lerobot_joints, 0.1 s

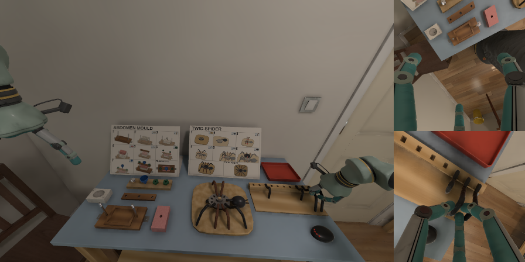R joints 102 75 -122 87 -107 62 -91, 501 -544 84, 31 -1 -95, -4 -100 0, 13, tips 0 -18 147, 8 6 148, -13 8 146. L joints 147 66 -117 105 -116 140 -105, 368 399 396, 0 0 -100, 0 -100 0, 142, tips 0 82 147, 71 -41 147, -71 -41 147. Torso joints 369. Base. Camera 115 0 629, 87 1 -50, 1 -100 0
{"right_j1.pos": 102.1, "right_j2.pos": 74.7, "right_j3.pos": -121.7, "right_j4.pos": 87.3, "right_j5.pos": -107.1, "right_j6.pos": 61.7, "right_j7.pos": -91.3, "right_grip.pos": 9, "right_thumb_x.pos": 0.0, "right_thumb_y.pos": -18.1, "right_thumb_z.pos": 147.1, "right_index_x.pos": 8.0, "right_index_y.pos": 6.3, "right_index_z.pos": 147.8, "right_middle_x.pos": -12.8, "right_middle_y.pos": 7.6, "right_middle_z.pos": 146.2, "left_j1.pos": 147.1, "left_j2.pos": 66.0, "left_j3.pos": -117.5, "left_j4.pos": 105.5, "left_j5.pos": -116.0, "left_j6.pos": 139.9, "left_j7.pos": -105.2, "left_grip.pos": 100, "left_thumb_x.pos": 0.0, "left_thumb_y.pos": 82.0, "left_thumb_z.pos": 146.6, "left_index_x.pos": 71.1, "left_index_y.pos": -41.0, "left_index_z.pos": 146.5, "left_middle_x.pos": -71.1, "left_middle_y.pos": -41.0, "left_middle_z.pos": 146.5, "t1.pos": 369.1, "forward.pos": 0.0, "left.pos": 0.0, "turn_left.pos": 0.0}

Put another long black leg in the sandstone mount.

{"right_j1.pos": 102.1, "right_j2.pos": 74.7, "right_j3.pos": -121.7, "right_j4.pos": 87.3, "right_j5.pos": -107.2, "right_j6.pos": 61.7, "right_j7.pos": -91.3, "right_grip.pos": 0, "right_thumb_x.pos": 0.0, "right_thumb_y.pos": -14.0, "right_thumb_z.pos": 145.1, "right_index_x.pos": 4.4, "right_index_y.pos": 2.4, "right_index_z.pos": 144.7, "right_middle_x.pos": -10.7, "right_middle_y.pos": 5.6, "right_middle_z.pos": 145.2, "left_j1.pos": 147.1, "left_j2.pos": 66.0, "left_j3.pos": -117.5, "left_j4.pos": 105.5, "left_j5.pos": -116.0, "left_j6.pos": 139.9, "left_j7.pos": -105.2, "left_grip.pos": 100, "left_thumb_x.pos": 0.0, "left_thumb_y.pos": 82.0, "left_thumb_z.pos": 146.6, "left_index_x.pos": 71.1, "left_index_y.pos": -41.0, "left_index_z.pos": 146.5, "left_middle_x.pos": -71.1, "left_middle_y.pos": -41.0, "left_middle_z.pos": 146.5, "t1.pos": 369.1, "forward.pos": 0.0, "left.pos": 0.0, "turn_left.pos": 0.0}
